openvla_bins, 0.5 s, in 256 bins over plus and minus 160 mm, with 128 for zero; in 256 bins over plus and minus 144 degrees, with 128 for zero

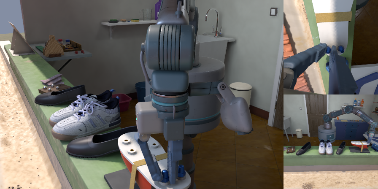R 52 156 548, 2 94 34, 99 -6 10, 13. Base. Camera 470, -1 -95 -33

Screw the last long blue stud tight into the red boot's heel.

125 130 123 129 176 145 24 128 128 128
